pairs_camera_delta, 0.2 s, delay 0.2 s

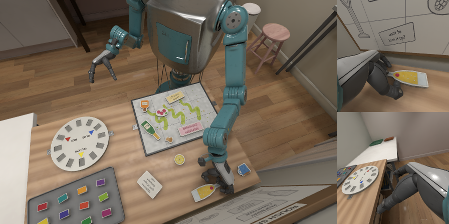R -319 -161 734, 9 98 16, -100 8 4, 96, tips 15 -12 123, 21 106 124, 4 106 125. L 178 295 596, -33 75 57, -83 -52 21, 31, tips 16 -15 108, 16 -79 109, 6 -43 74. Base. Camera 676, 2 -46 -89

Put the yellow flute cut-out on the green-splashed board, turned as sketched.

R: position x=+0 y=+0 z=+1 | L: position x=+2 y=+7 z=+9 rotation rx=-0.9 ry=+1.0 rz=-1.0 thumb thumb_x=+0 thumb_y=+0 thumb_z=+0 index index_x=+0 index_y=+0 index_z=+0 middle middle_x=+0 middle_y=+0 middle_z=+0
